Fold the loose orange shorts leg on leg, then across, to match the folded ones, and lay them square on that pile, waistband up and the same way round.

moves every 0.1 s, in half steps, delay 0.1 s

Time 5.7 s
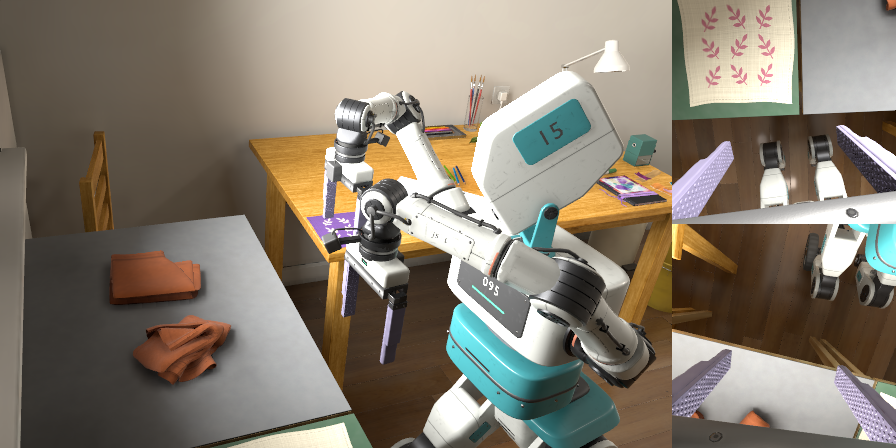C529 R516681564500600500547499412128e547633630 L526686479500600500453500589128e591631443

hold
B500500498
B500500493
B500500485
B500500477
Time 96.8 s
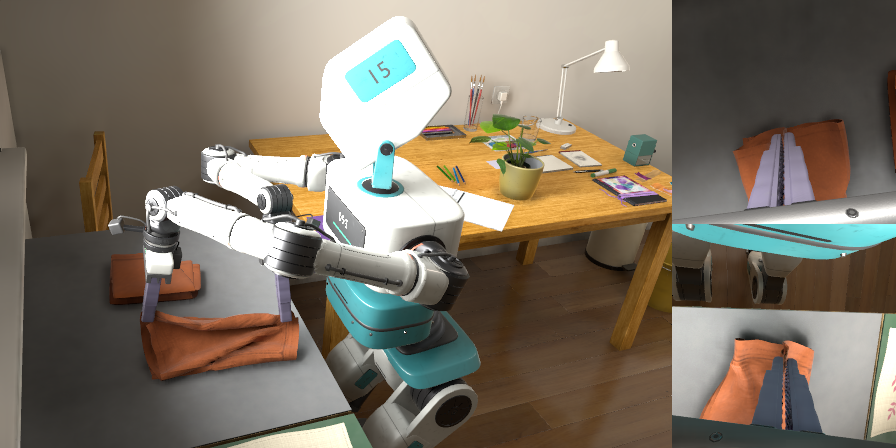C529 R488728541516593466525463410004e437676627 L416720524482598493471501596003e490648487

R499524519500502498500 L488544542
R498522517 L489542538499502504500e487518532
R496524517501502498500 L489542538500502506500e487516532
R497524519 L491540539500502506500
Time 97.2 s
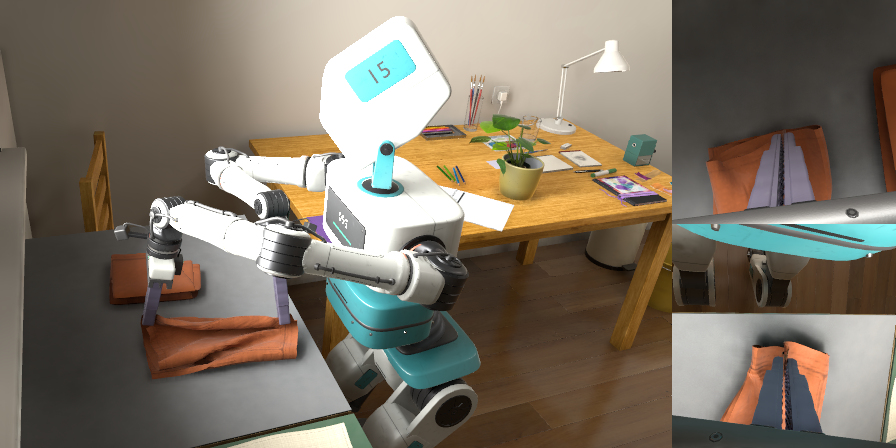C529 R487733546517592466523463410004e439680634 L413730534479597492472502596003e487653495

R498522517 L490538535499502504500
R499514511 L493524522
hold
L500500500500500502500
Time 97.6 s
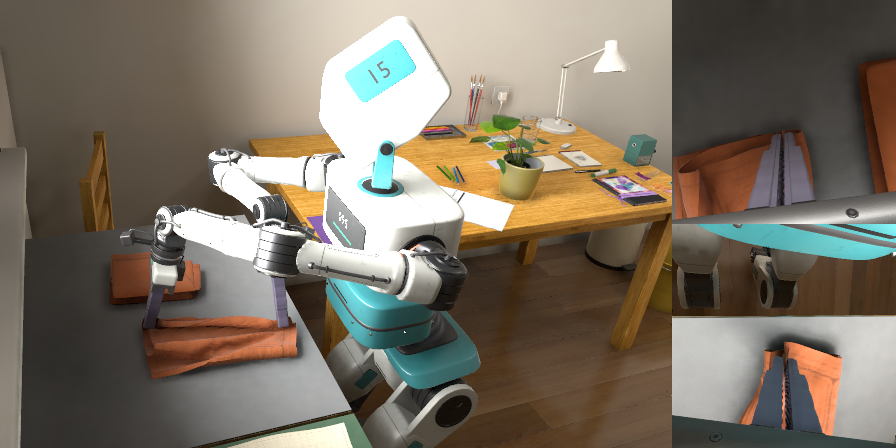C529 R486738549518592466522462410004e440683639 L411738541476597492473502596003e485658501

hold
hold
hold
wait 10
R498500507504500499510 L497500505502500501510
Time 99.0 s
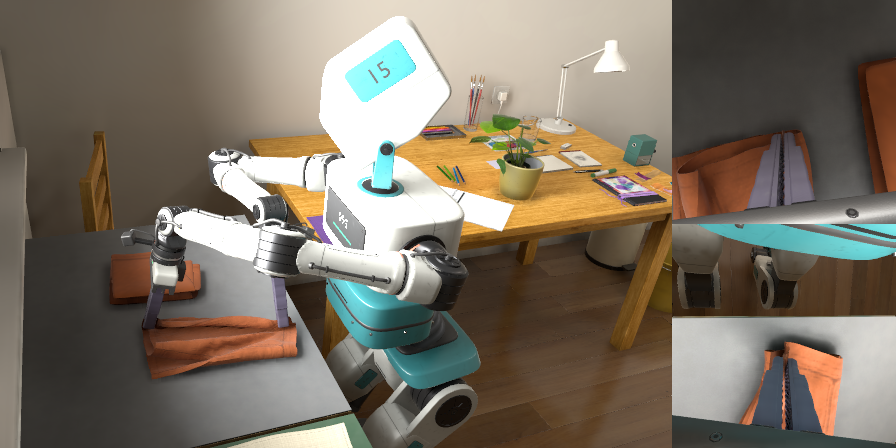C529 R486738549518592466522463410004e440683639 L411738541475597492473501596003e485657500

R495498514508500498522 L495498512506502500523
R496498516510500500500 L494498516509502502500
R495498514510500500525 L494500516509502504526
R494500516511500501500e497484495 L492500518511504503500
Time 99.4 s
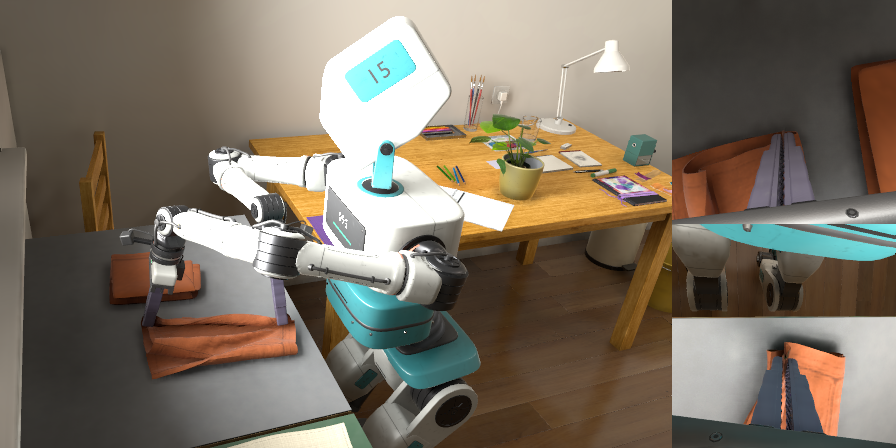C529 R486737551518594470522467408015e440681638 L410737543475597496474497596003e485658500

R492500518511498501500 L491498521513504503508
R490500519511498501500 L489498523513504503500
R492494518513500501507 L491494523511504503504
R491476515511506501500 L497476513507502502500
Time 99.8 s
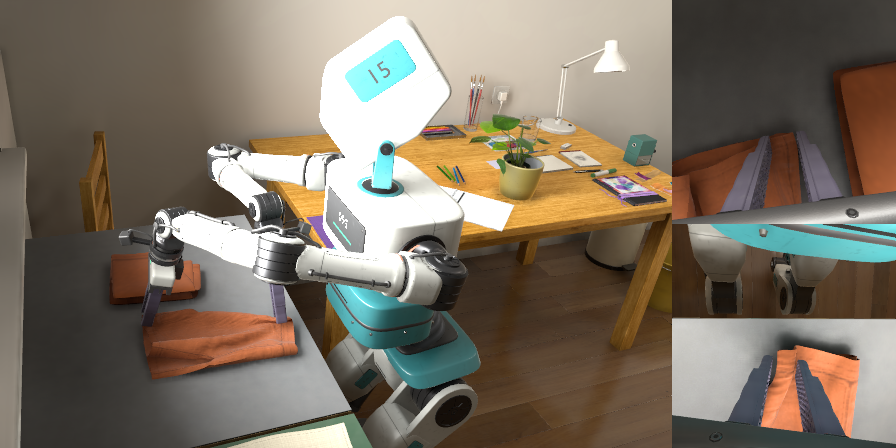C529 R484737555518596478523474406029e439679638 L408737548472596505476488596032e485660498

R492456508506510500503 L503456503504500499504
R492448508506512500500 L503446497501500498500e506470500
R492448508509514502506 L504448493499500496504
R491456506509520502500 L514464472498498492500
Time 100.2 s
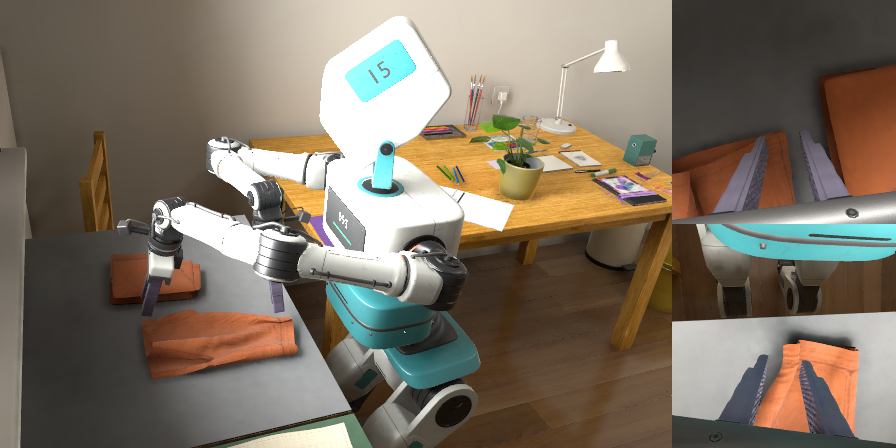C529 R482729558516597483517480403039e439673636 L408729549472596509477485596040e486656497

R491466506511528501505 L524480447495496489504
R489472507513530501500 L529486433495496487500
R489472507513530501505 L531488435494498485503
R489472507511532501500 L529488435492496485500e510486475
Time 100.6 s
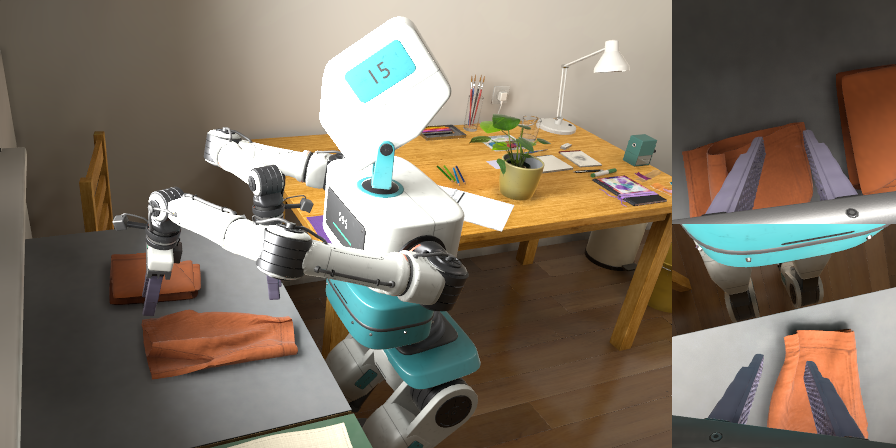C529 R480721559512599489499489401050e439666634 L413723539479598506474489596048e488653492

R489472507511532501505 L529488435492496485504e509484479
R489472507513530501500 L531488435492496485500e511488477
R489474507513528501500 L528488439494496485500e509492479
R493484504506518500500 L518492463496498491500
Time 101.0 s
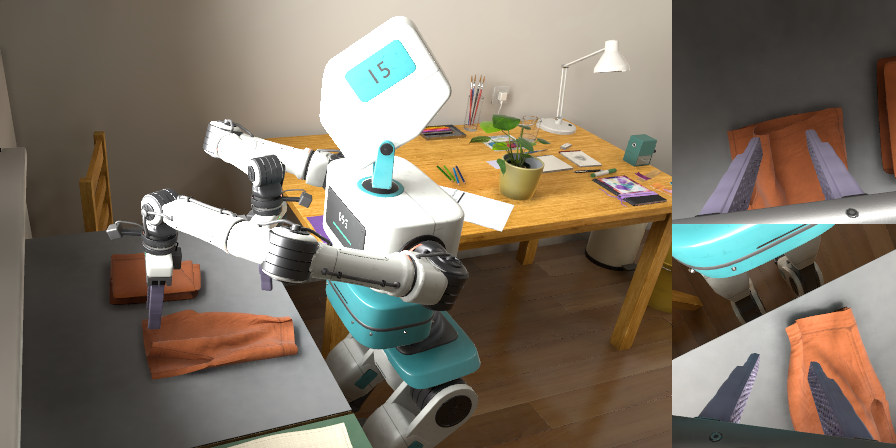C529 R478714561508600496473498404060e439658631 L420720524491600499471498596055e491650484

L505498486
hold
hold
L505520495501498496496
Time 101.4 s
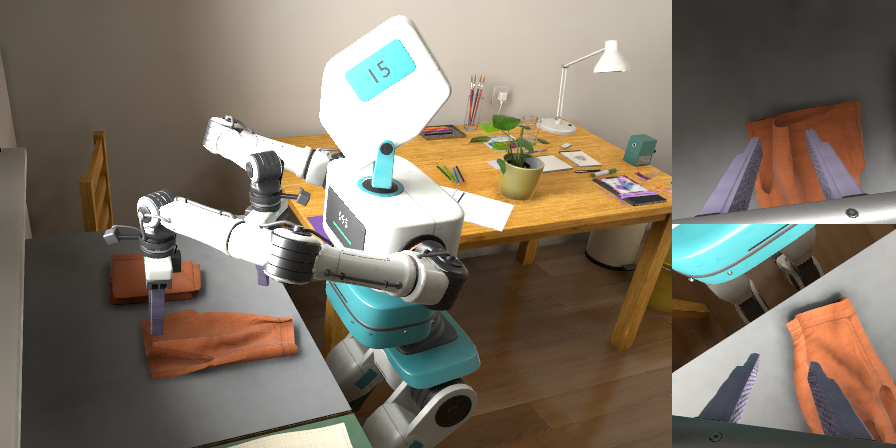C529 R477713562508600497468500405060e439658631 L421719520494600498470500595055e491649484

L510542489502498493491
L513550486504498491500
L513546486502498491500
L509540494
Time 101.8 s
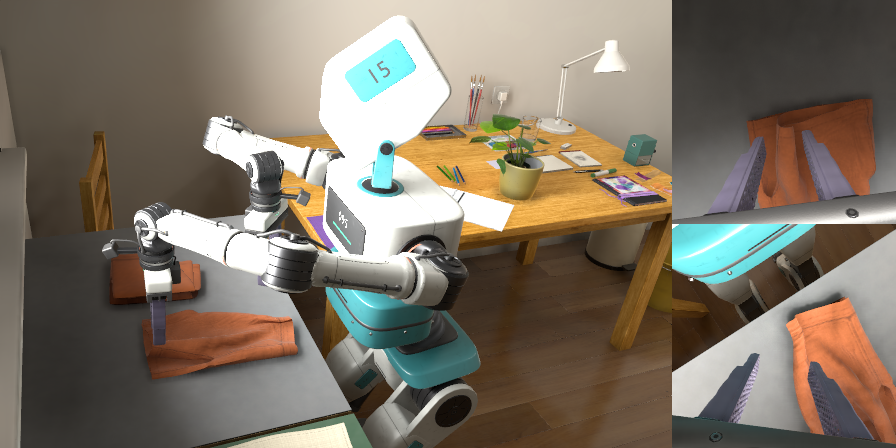C529 R477713561508600497468500405060e439658631 L424728518499600500469500595046e490655482

L504536499
L500530502
L500528500
L500518500
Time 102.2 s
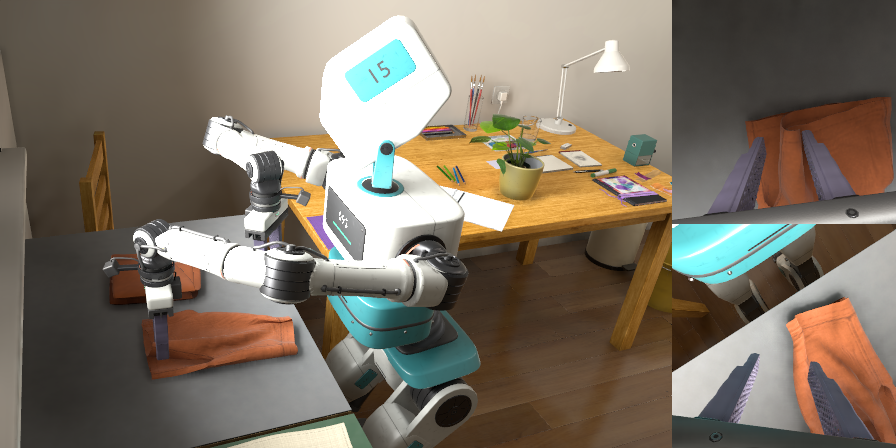C529 R477713561508600497468500405060e439658631 L424735518500600500468500595046e489659481

hold
hold
L500500500502500500489
hold
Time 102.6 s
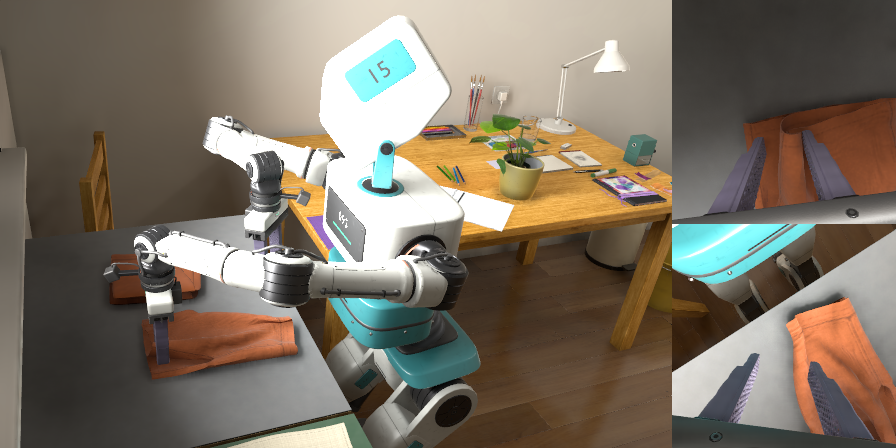C529 R477713561508600497468500405060e439658631 L424737518500600500468500595046e489659481

hold
hold
hold
hold
L500500500500500500488
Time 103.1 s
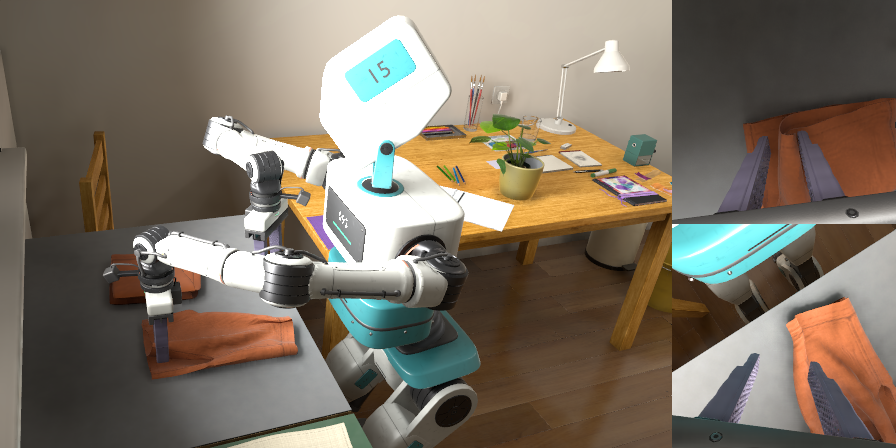C529 R477713561508600497468500405060e439658631 L424737518500600500468500595035e489659481

hold
L500500500500500500490
L500500500500500500489
hold
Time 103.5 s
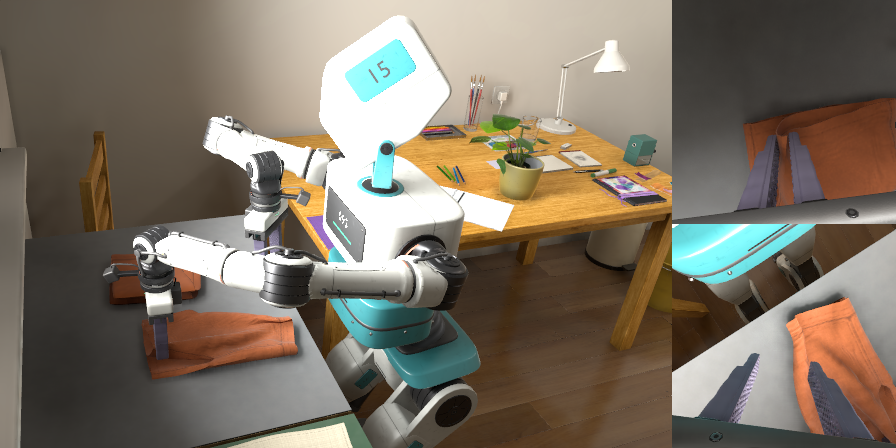C529 R477713561508600497468500405060e439658631 L424737518500600500468500595012e489659481

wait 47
L500500500500500500494
L500500500500500500494
L500500500500500500494
hold
